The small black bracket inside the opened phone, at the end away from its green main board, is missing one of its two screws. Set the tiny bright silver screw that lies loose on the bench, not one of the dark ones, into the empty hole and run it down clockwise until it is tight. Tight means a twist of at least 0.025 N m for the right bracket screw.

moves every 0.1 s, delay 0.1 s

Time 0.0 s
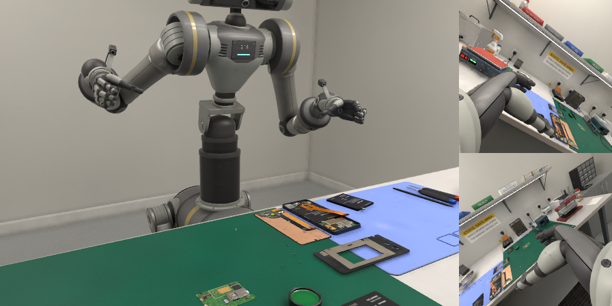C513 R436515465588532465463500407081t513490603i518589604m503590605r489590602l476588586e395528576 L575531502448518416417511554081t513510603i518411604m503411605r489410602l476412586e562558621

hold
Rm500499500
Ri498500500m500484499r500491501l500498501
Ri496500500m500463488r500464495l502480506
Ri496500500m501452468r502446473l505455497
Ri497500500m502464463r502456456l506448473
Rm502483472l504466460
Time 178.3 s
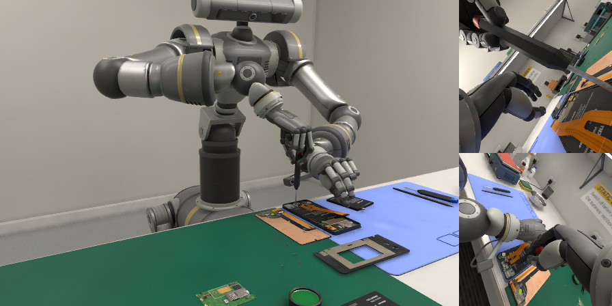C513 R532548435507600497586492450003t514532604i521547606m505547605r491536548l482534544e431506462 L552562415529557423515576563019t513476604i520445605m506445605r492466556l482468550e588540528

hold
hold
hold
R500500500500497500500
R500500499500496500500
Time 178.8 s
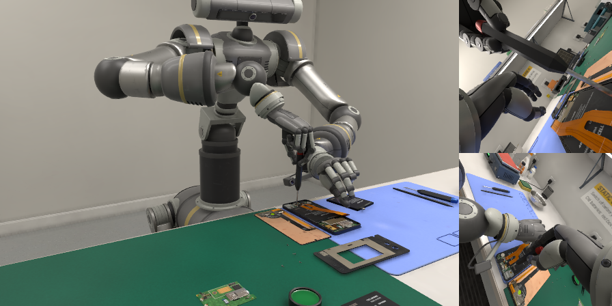C513 R533548435507600497586492450003t514532604i520548606m505547605r491535549l482534545e432506462 L552562415529557423515576563019t513476604i520445605m506445605r492466556l482468550e587540528

R500500499500502500500
R501500500500507500500
R501500501
R500500501500499500500
R499500500500495500500
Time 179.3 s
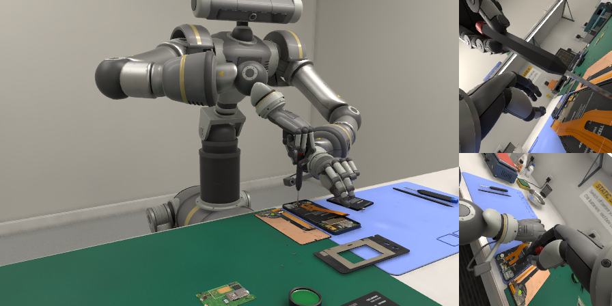C513 R533548435507600497585492447003t514532604i520548606m505547605r491535549l482534545e432506462 L552562415529557423515576563019t513476604i520445605m506445605r492466556l482468550e587541528

R499500500500494500500
R500500500500500500500
R500500500500506500500t500504499i499495498r500500501
hold
R500500500500500500500
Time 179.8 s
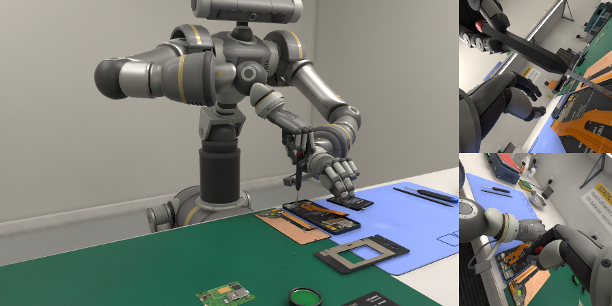C513 R533548435507600497585492448003t514532604i520548606m505547605r491535549l482534545e432506462 L552562415529557423515576563019t513476604i520445605m506445605r492466556l482468550e587541528

R501500500500496500500
R501500500500494500500
R500500500500499500500
R499500500500505500500
hold
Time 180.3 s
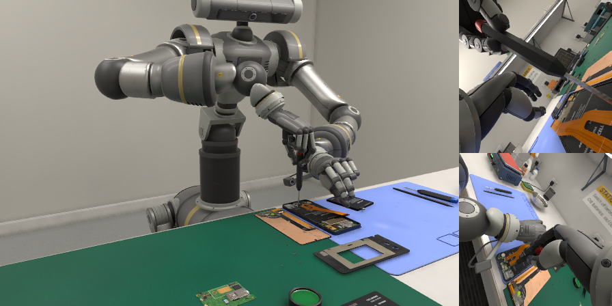C513 R533548435507600497587492451003t514531604i521547606m505547605r491535550l482534545e432506462 L552562415529557423515576563019t513476604i520445605m506445605r492466556l482468550e588541528

R500500500500500500500
R500500500500498500500
hold
hold
hold
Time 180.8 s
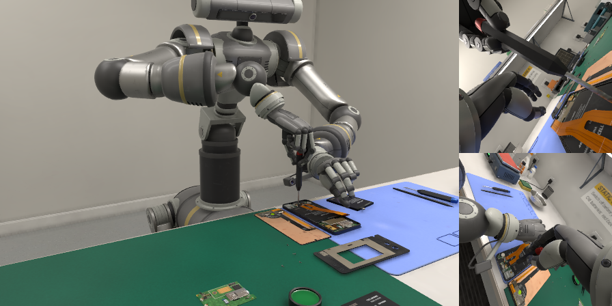C513 R533548435507600497586492450003t514531604i521547606m505547605r491535550l482534545e432507462 L552562415529557423515576563019t513476604i520445605m506445605r492466556l482468550e587541528

Rt500503499i499498499m500499499
Rt500499500i500499500m500499500
Rt500501500
Rt500501500i500499500m500499500
Rt500501500
hold
hold
hold
Rt500502499i499498499
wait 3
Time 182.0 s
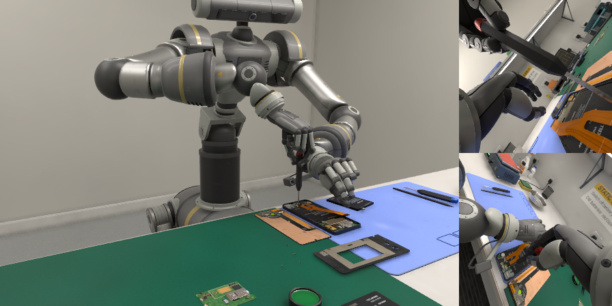C513 R533548435507600497586492450004t514531604i521548606m505547605r491535550l482534545e432507462 L552562415529557423515576563019t513476604i520445605m506445605r492466556l482468550e587541528

hold
R500499500500499500500i499497500
R500498500500498500500t500502500i499497499
R500498500500497500500e498495500
R499499502500496500500t499503500
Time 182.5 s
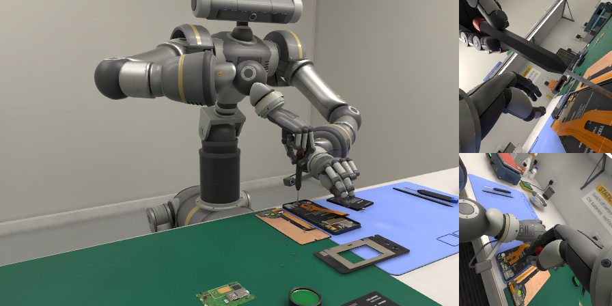C513 R533548435507600497587492451004t514531604i521547606m505547605r491535550l482534545e432506462 L552562415529557423515576563019t513476604i520445605m506445605r492466556l482468550e587541528

R499500502500497500500i499497499
R499501501500498500500m501499499
Rt500503499
R500500500
hold
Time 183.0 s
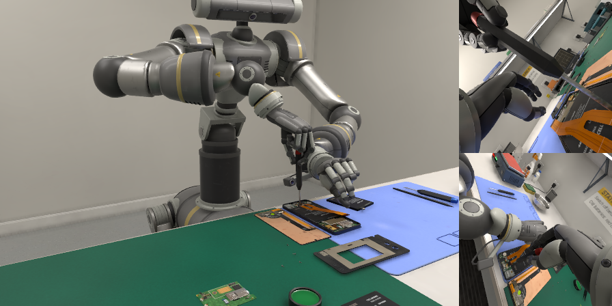C513 R532548436507600497589493455004t513531605i521548606m505547605r491535550l482534545e431505462 L552562415529557424515576563019t513476604i520445605m506445605r492466556l482468550e587540528

Rt500504499i499496499
Rm500498499
hold
Rt500504498i498496499m499498499
hold
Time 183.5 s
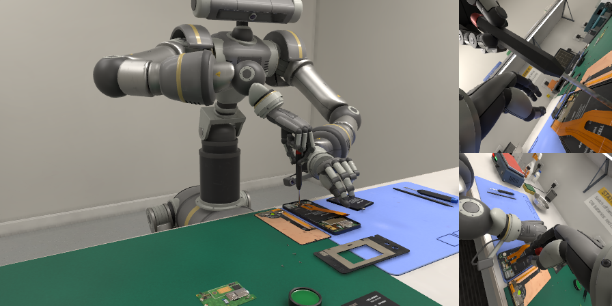C513 R532548436507600497589493455004t513531605i521547606m506547605r491535550l482534545e431505462 L552562415529557423515576563019t513476604i520445605m506445605r492466556l482468550e587540528

hold
hold
hold
R501500502500502500500t501504499i499495498
R502500503500504499500m501498500
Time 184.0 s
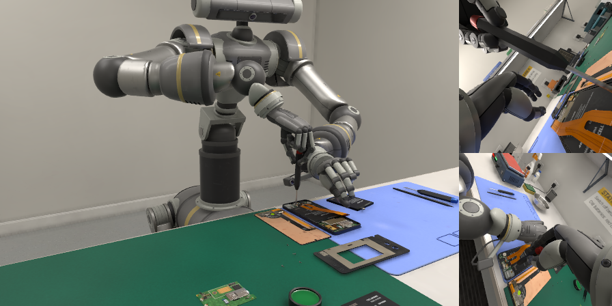C513 R532548436507600497589493455003t513531604i520548606m504547605r491535550l482534545e431505462 L552562415529557423515576563019t513476604i520445605m506445605r492466556l482468550e587540528

R501500502500504499500
hold
Rt501505499
hold
hold
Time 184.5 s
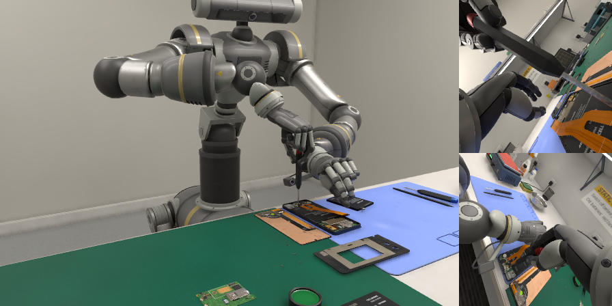C513 R533548436508600497587492451003t514531604i521547606m505546605r491535550l482534545e431506462 L552562415529557423515576563019t513476604i520445605m506445605r492466556l482468550e587540528

Rt500506499
hold
Rt500506498
Rm500498499
hold
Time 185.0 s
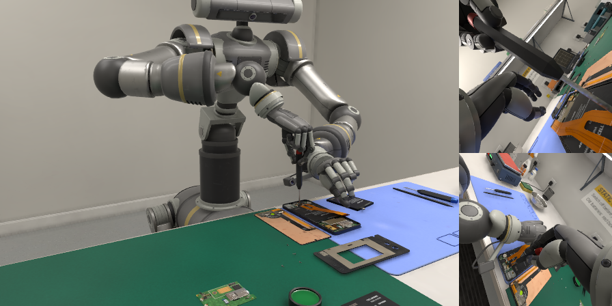C513 R533548436508600497587492451003t514531605i521547606m505547606r491535550l482534545e431506462 L552562415529557423515576563019t513476604i520445605m506445605r492466556l482468550e587540528

Rm499498498
R500500500500499500500t499502499m500497499r500499505l500499505
R498500499501497499500t499501500i499497499m500498500
R495500497502496497500t500505498i499495498m500498499
R493500496503495496500t500509497m500497498r500500498l501500499
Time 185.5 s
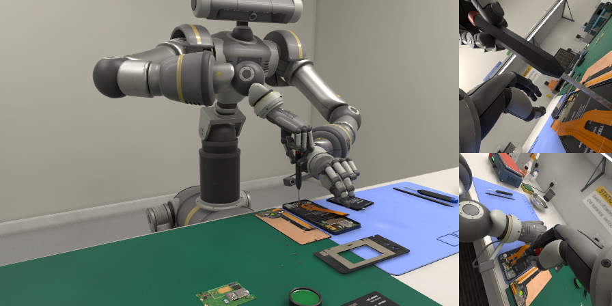C513 R532548436509600498588491453004t513530605i521547606m505546606r491534554l482533549e431506463 L552562415529557423515576563019t513476604i520445605m506445605r492466556l482468550e587540528

R494500496503494496500
R495500495503494496500
R495500495503495496500r500500498l500500498
R496500497r500500498
R499500499500499499500
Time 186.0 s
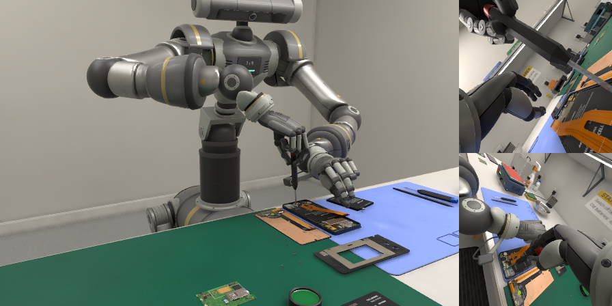C513 R529548434516599505591487461003t513531604i521547606m505546605r492534552l482533547e427506464 L552562415529557424515576563019t513476604i520445605m506445605r492466556l482468550e587540528

Rt501507498i498495498r500501498l500501498
hold
hold
R500500501500505499500
R499500501500511499500m500497499r500501499l500500499
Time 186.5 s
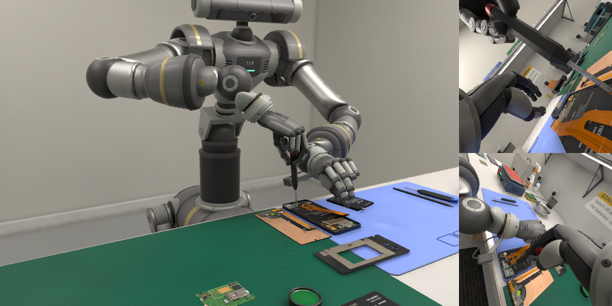C513 R529548434517599504591486461003t514531604i521547606m505546605r492535549l482534545e426506465 L552562415529557423515576563019t513476604i520445605m506445605r492466556l482468550e587540528

R499500501501513498500
R499500500501512498500
R499501500500507499500
hold
hold
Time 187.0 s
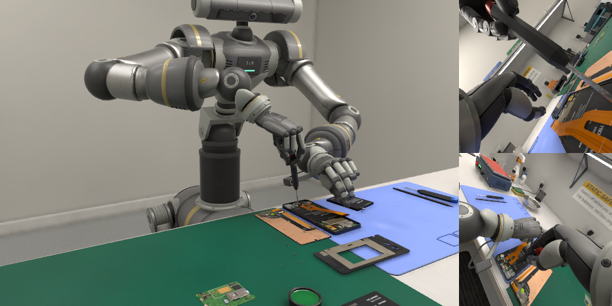C513 R529548434520598501582484445003t514531604i521547606m505546605r492536548l482534544e425507466 L552562415529557423515576563019t513476604i520445605m506445605r492466556l482468550e587540528

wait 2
R500500500499495500500
R499500499498491499500
R499500498499493499500
R499501499
hold
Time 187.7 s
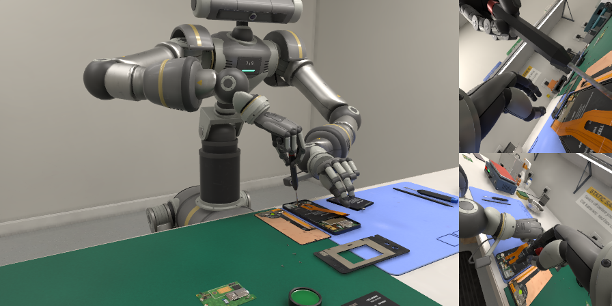C513 R529548434520598502586483453003t514531604i521547606m505546605r492536548l482534544e424507466 L552562415529557423515576563019t513476604i520445605m506445605r492466556l482468550e587540528

hold
R500500501
hold
hold
hold
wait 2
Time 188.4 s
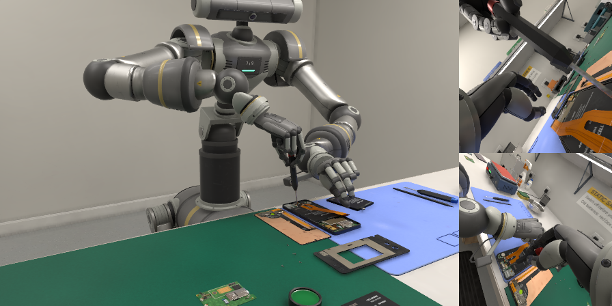C513 R529549434520598502587483453003t514531604i521547606m505546605r492536548l482534544e424507466 L552562415529557423515576563019t513476604i520445605m506445605r492466556l482468550e587540528

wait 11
R500500500499497500500e500496499
R499500499499495500500
R499500499500502500500
R499500500501508500500
R500500500501504500500
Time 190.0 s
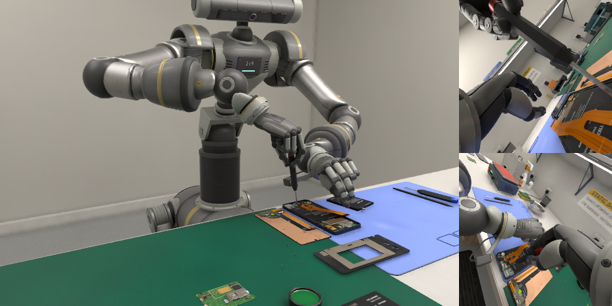C513 R528549434520598501586483453003t514531604i521547606m505546605r492536548l482534544e424506466 L552562415529557424515576563019t513476604i520445605m506445605r492466556l482468550e587541528

R500500499500498500500
hold
hold
hold
hold
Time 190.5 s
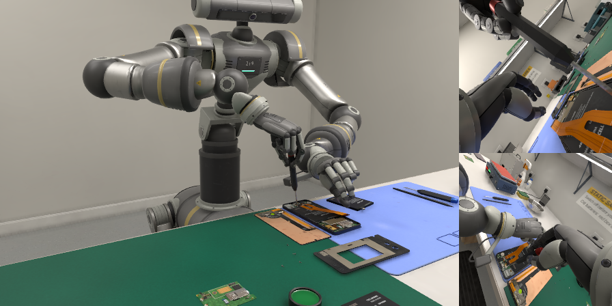C513 R528549433520598502586483453003t514531604i521547606m505546605r492536548l482534544e424506466 L552562415529557423515576563019t513476604i520445605m506445605r492466556l482468550e587541528

hold
R500500501500499500500
R500499501500500500500
R500500501501503501500
R501500501501505501500
hold
R500501501500501500500
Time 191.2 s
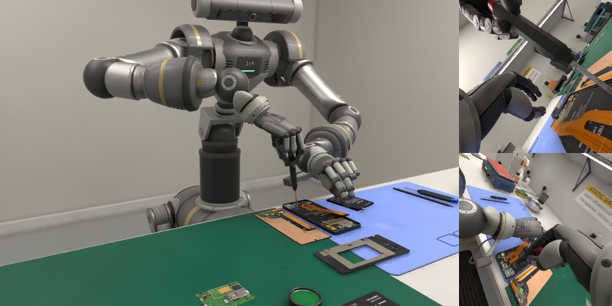C513 R528549434520598502585484449003t514531604i521547606m505546605r492536548l482534544e424506466 L552562415529557423515576563019t513476604i520445605m506445605r492466556l482468550e587541528

hold
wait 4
R500500501
hold
hold
hold
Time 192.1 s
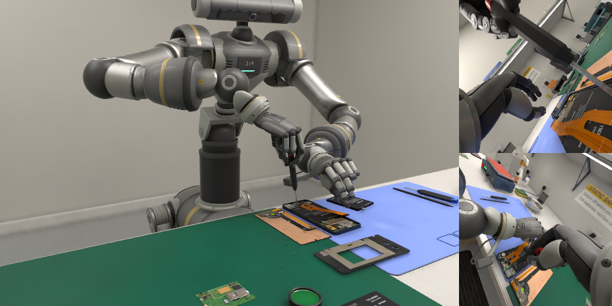C513 R528549434520598502584484449003t514531604i521547606m505546605r492536548l482534544e424506466 L552562415529557423515576563019t513476604i520445605m506445605r492466556l482468550e587541528

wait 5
R500500499
hold
R501500499
hold
R501500499
hold
hold
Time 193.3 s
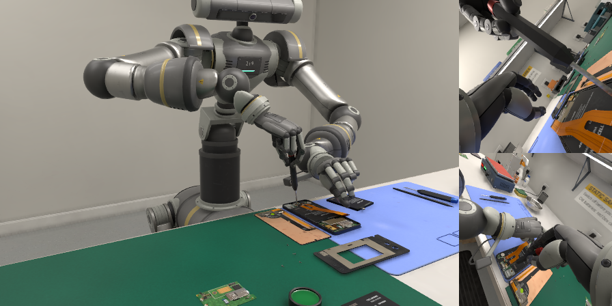C513 R529549434520598502584484449003t514531604i521547606m505546605r492536548l482534544e424506466 L552562415529557423515576563019t513476604i520445605m506445605r492466556l482468550e587541528

hold
R500500499
hold
hold
hold
hold
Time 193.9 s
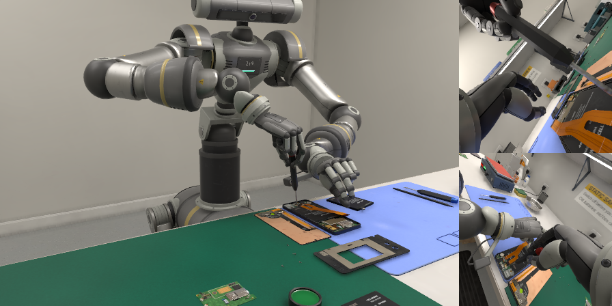C513 R529549433520598502584484449003t514531604i521547606m505546605r492536548l482534544e424506465 L552562415529557423515576563019t513476604i520445605m506445605r492466556l482468550e587541528

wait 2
R501501500
hold
R501500500
R501500500
hold
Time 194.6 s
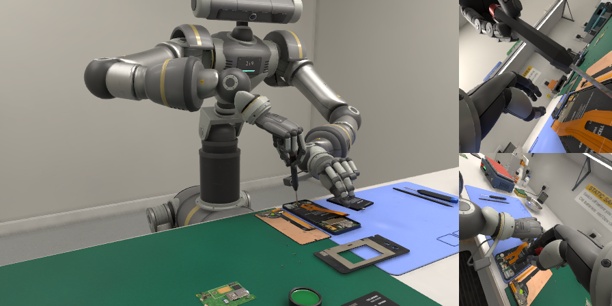C513 R529549433520598502584484449003t514531604i521547606m505546605r492536548l482534544e425506465 L552562415529557423515576563019t513476604i520445605m506445605r492466556l482468550e587540528

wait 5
R499500501
R498500502
hold
R499501501
R499501501t501508497m500496498
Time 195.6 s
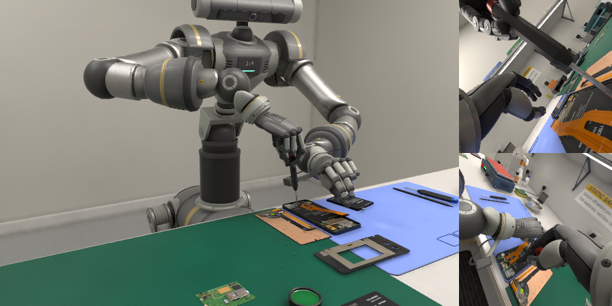C513 R529549434520598502584484449003t514531604i521547606m505546605r492536548l482534544e424506466 L552562415529557423515576563019t513476604i520445605m506445605r492466556l482468550e587541528

R499500501
hold
hold
hold
hold
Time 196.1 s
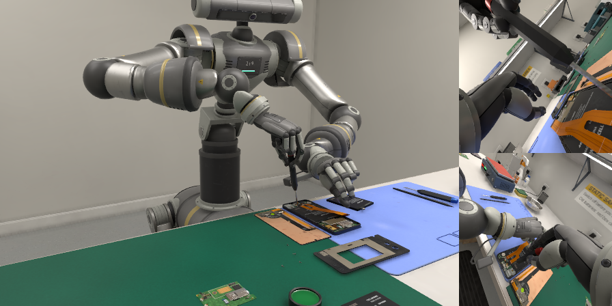C513 R528549434520598502584484449003t514531604i521547606m505546605r492536548l482534544e424506466 L552562415529557423515576563019t513476604i520445605m506445605r492466556l482468550e587541528

hold
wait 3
R501499501
R504498502498500504500
R509498502496500509500
R512499503496500511500
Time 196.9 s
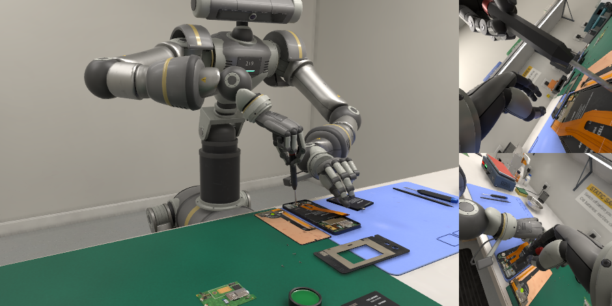C513 R529548435516599500585486449003t514531604i521547606m505546605r492536548l482534544e425506465 L552562415530557423515576563019t513476604i520445605m506445605r492466556l482468550e588541528

R511499502496501510500
R506499501498501506500
hold
hold
hold
hold
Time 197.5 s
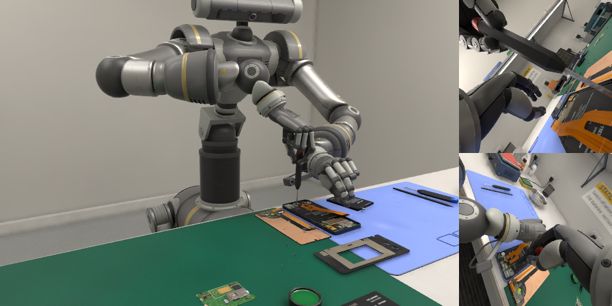C513 R533548435504600496586494449003t514531604i521547606m505546605r492536548l482534544e433505462 L552562415529557423515576563019t513476604i520445605m506445605r492466556l482468550e587541528

R501500500500495500500
R501500499500491500500e500495500
R501500499500493500500
hold
hold
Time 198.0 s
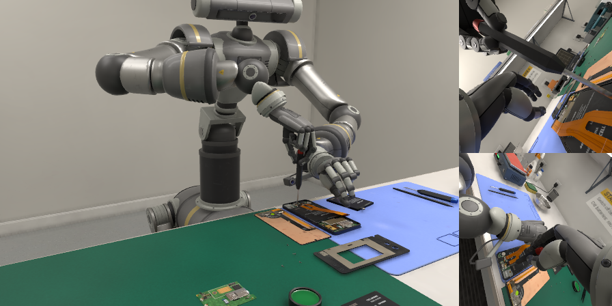C513 R533548435504600496590495457003t514531604i521547606m505546605r492536548l482534544e433504462 L552562415529557423515576563019t513476604i520445605m506445605r492466556l482468550e587540528

hold
hold
hold
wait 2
L504500505500492500500
L508500510500485500500
